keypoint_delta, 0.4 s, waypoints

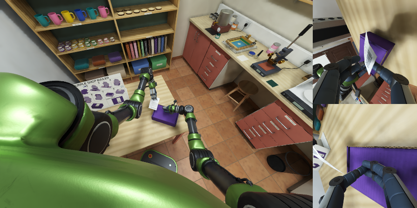R 77 850 431, -48 81 34, 83 55 -14, 0, tips 0 -3 141, 12 2 145, -12 4 144. L -11 771 509, 22 66 -72, 23 68 70, 23, tips 0 21 145, 12 -19 146, -12 -19 147. Base. Camera 1747, 0 87 50, 100 0 0

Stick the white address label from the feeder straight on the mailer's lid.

R503517507500500501500500501t500494503i500502501m500502503 L500500500499498497501504504t500499500i500500500m500500500 B500500500
